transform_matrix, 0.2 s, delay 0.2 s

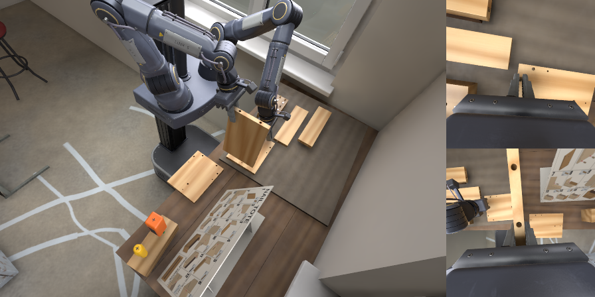R 400 -186 319, 30 2 -95, 7 -100 0, 16. L 497 21 56, 34 4 -94, 14 -99 1, 6. Base. Camera 653 -681 970, -26 47 -84, 79 60 9
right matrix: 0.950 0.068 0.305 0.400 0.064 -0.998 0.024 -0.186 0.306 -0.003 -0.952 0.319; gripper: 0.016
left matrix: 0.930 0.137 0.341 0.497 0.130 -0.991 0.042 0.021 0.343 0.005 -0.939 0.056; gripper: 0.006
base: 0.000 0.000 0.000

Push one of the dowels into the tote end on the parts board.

right matrix: 0.948 0.069 0.310 0.400 0.064 -0.998 0.024 -0.186 0.311 -0.003 -0.950 0.320; gripper: 0.000
left matrix: 0.931 0.136 0.340 0.497 0.130 -0.991 0.042 0.021 0.342 0.005 -0.940 0.052; gripper: 0.018
